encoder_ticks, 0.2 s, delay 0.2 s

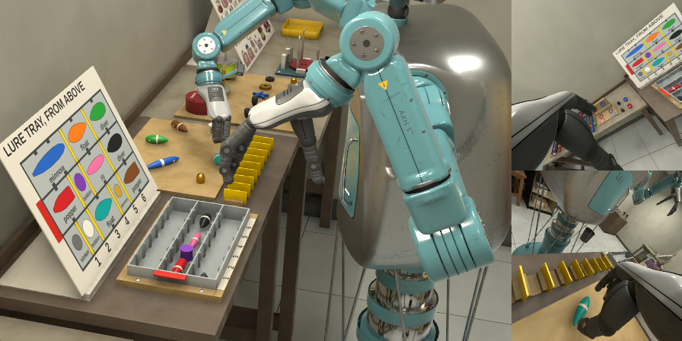R joints 114 65 -134 98 -43 56 81, 406 -309 58, 0 2 -100, -25 97 2, 37, tips 15 11 124, 15 83 125, 6 43 74. L joints -4 77 76 118 95 -115 18, 309 475 388, 0 0 -100, -100 0 0, 96, tips 15 12 123, 21 -106 124, 4 -106 125. Torso joints 260. Base. Camera 352 1483 900, -2 -89 -45, -100 -1 5
3345,2787,524,3165,1563,2687,2965,37,15,11,124,15,83,125,6,43,74,1999,2929,2908,3395,3124,743,2252,96,15,12,123,21,-106,124,4,-106,125,260,0,0,2048

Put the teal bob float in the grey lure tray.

3345,2785,524,3166,1561,2685,2968,32,15,14,124,15,79,125,6,43,74,1999,2930,2908,3394,3125,743,2252,96,15,12,123,21,-106,124,4,-106,125,260,0,0,2048
